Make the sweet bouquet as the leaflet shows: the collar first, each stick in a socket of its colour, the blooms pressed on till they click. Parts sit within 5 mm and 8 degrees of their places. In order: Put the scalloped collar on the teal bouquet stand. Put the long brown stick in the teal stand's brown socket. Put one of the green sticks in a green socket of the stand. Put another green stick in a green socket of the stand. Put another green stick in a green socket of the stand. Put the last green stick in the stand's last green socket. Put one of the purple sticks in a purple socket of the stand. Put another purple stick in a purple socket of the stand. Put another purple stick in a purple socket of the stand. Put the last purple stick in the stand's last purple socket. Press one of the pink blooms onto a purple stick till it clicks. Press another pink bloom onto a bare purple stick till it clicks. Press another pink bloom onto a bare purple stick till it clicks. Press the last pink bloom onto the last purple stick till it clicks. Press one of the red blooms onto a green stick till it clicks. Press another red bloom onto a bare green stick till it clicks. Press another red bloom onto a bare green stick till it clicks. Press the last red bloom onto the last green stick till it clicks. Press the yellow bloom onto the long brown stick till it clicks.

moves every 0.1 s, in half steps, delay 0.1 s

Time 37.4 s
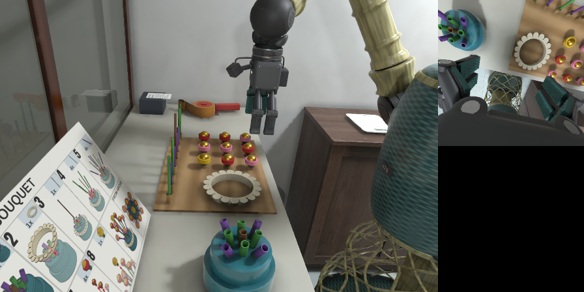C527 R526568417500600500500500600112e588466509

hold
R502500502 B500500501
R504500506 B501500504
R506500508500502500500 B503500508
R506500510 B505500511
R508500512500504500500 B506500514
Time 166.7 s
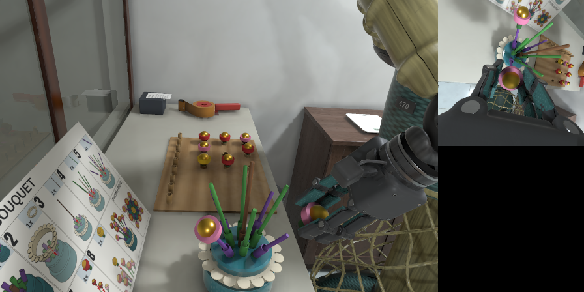C527 R540574341461584538504461592040e545461419

R495510507
R500506502
hold
hold
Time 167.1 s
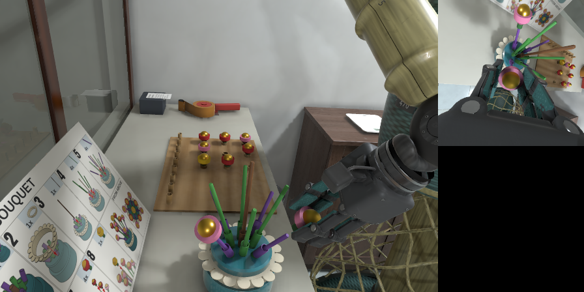C527 R539576342460584537504461592040e542463420

hold
hold
hold
hold
R502508509
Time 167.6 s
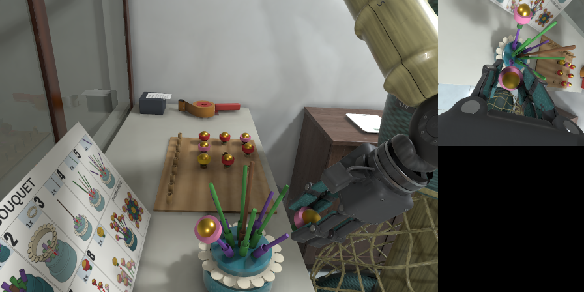C527 R538576342461584537504461592040e542463420

R503520515
R501526516500500502500
R497524514e491510502
R494520511
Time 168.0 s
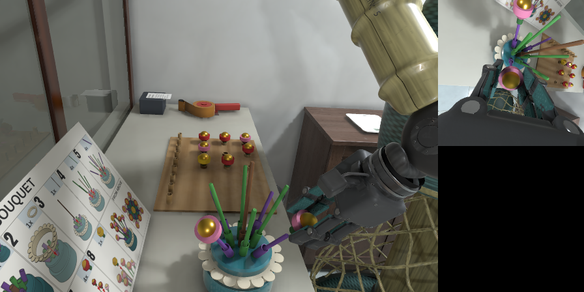C527 R539580345460584537505461592040e542463420

R494514509
R495510505
R497508504
R495506503
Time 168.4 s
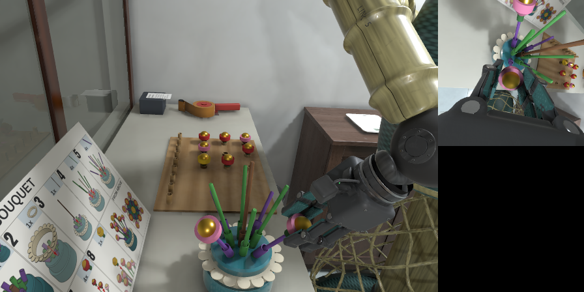C527 R538584347460584537505461592040e541465421

R495506503
R498504502
hold
hold
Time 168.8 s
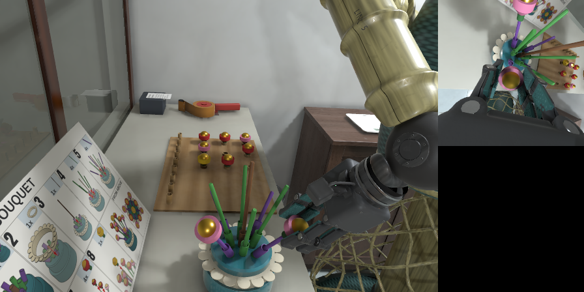C527 R537585347460584537505461592040e540466421

R497506504
R493514507
R492518509
R493516507
R490518508e491512504
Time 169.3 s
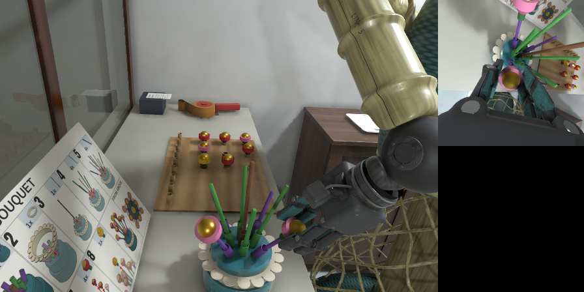C527 R536586348460584537504462592040e540466421

R490518510
R490518510
hold
hold
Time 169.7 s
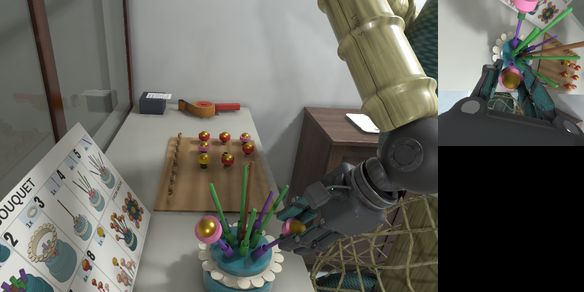C527 R536587348460584537504462592040e539467421

R493508505
R497502504500500498520
R498500502
hold
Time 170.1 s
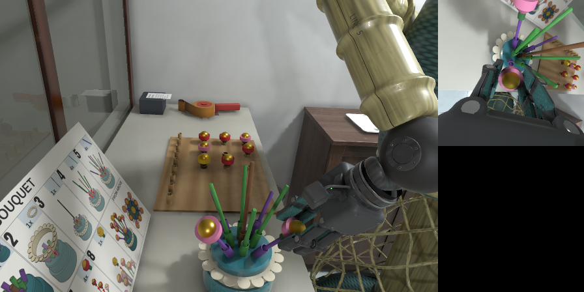C527 R536587348460584537504462592041e539467421

hold
R504496499
R509484494
R515466486e509488498
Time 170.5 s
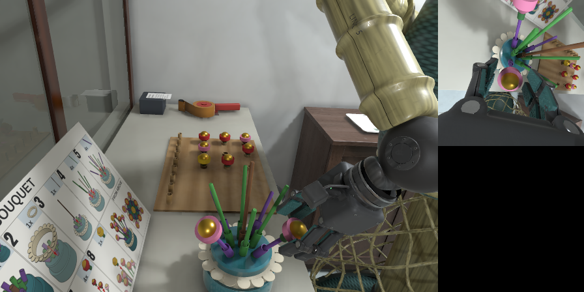C527 R536587348460584537504462592060e539467421

R524446480e514478499
R530432481e520468502
R523428506e514458523
R508436536e501454549
